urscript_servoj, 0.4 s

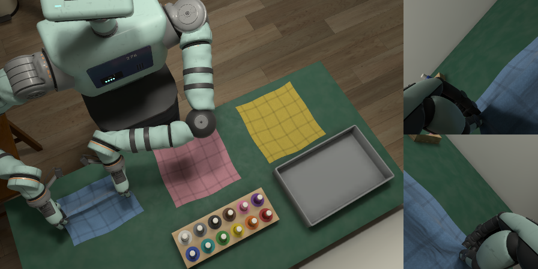R joints -11 62 5 135 62 -78 59, 368 -360 67, 0 0 -100, 100 0 0, 0, tips 14 38 101, 18 49 105, 5 48 104. L joints 82 1 -82 95 77 -124 151, 368 -155 67, 0 -1 -100, -100 -1 0, 0, tips 15 -37 102, 18 -44 104, 7 -46 105. Torso joints 226. Base. Camera 682 -45 1152, -32 17 -93, 45 89 1
servoj([-0.1919, 1.0898, 0.0810, 2.3494, 1.0745, -1.3669, 1.0324]) # right
rq_move(255) # right
set_thumb([0.014, 0.038, 0.101]) # right
set_index([0.018, 0.049, 0.105]) # right
set_middle([0.005, 0.048, 0.104]) # right
servoj([1.4237, 0.0114, -1.4229, 1.6499, 1.3467, -2.1701, 2.6411]) # left
rq_move(255) # left
set_thumb([0.015, -0.037, 0.102]) # left
set_index([0.018, -0.044, 0.104]) # left
set_middle([0.007, -0.046, 0.105]) # left
set_torso([0.226])
set_base([0.000, 0.000, 0.0000])

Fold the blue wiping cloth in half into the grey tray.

servoj([-0.1872, 1.1878, 0.1974, 2.4088, 1.2406, -1.4479, 1.1083]) # right
set_thumb([0.018, 0.067, 0.082]) # right
set_index([0.016, 0.024, 0.092]) # right
set_middle([0.004, 0.037, 0.098]) # right
servoj([1.5244, 0.0325, -1.3601, 1.7004, 1.5197, -2.2691, 2.7059]) # left
set_thumb([0.018, -0.067, 0.083]) # left
set_index([0.016, -0.023, 0.091]) # left
set_middle([0.005, -0.034, 0.098]) # left
set_base([0.000, 0.000, -0.0001])
